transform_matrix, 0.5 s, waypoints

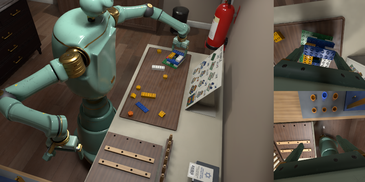R 158 -562 226, 0 0 -100, -99 -17 0, 110. L 495 530 76, -1 2 -100, 94 -33 -1, 95. Base. Camera 546 -927 1091, -18 68 -72, 96 28 2
right matrix: 0.172 -0.985 0.004 0.158 -0.985 -0.172 -0.001 -0.562 0.001 -0.003 -1.000 0.226; gripper: 0.110
left matrix: 0.330 0.944 -0.008 0.495 0.944 -0.330 0.016 0.530 0.012 -0.013 -1.000 0.076; gripper: 0.095
base: 0.000 0.000 0.000

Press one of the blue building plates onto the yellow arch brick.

right matrix: 0.172 -0.985 0.004 0.158 -0.985 -0.172 -0.001 -0.562 0.001 -0.003 -1.000 0.225
left matrix: 0.330 0.944 -0.017 0.494 0.944 -0.330 0.015 0.530 0.009 -0.021 -1.000 0.059; gripper: 0.085
